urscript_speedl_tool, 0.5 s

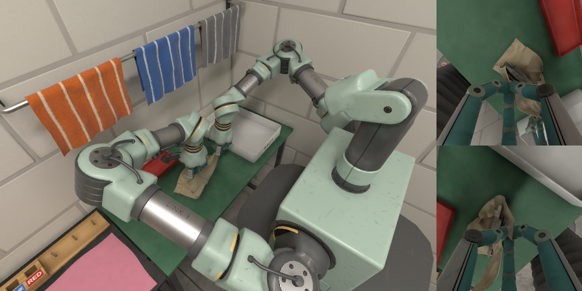R -19 698 649, -13 99 10, 79 16 -60, 2, tips 0 -9 143, 8 4 143, -8 4 143. L -108 661 515, -11 99 11, -77 -16 62, 0, tips 0 9 143, 5 -3 142, -5 -4 142. Base. Camera 1625, -2 72 70, 100 3 0

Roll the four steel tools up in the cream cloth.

speedl(in_tool([0.001, -0.009, -0.008, 0.02, 0.01, 0.04]), a=5) # right
rq_move(206) # right
set_thumb([0.000, 0.000, 0.000]) # right
set_index([0.000, 0.000, 0.000]) # right
set_middle([0.000, 0.000, 0.000]) # right
speedl(in_tool([0.000, 0.005, -0.003, -0.02, 0.02, -0.01]), a=5) # left
rq_move(207) # left
set_thumb([0.000, 0.000, 0.000]) # left
set_index([0.000, 0.000, 0.000]) # left
set_middle([0.000, 0.000, 0.000]) # left
set_base([0.000, 0.000, 0.000])
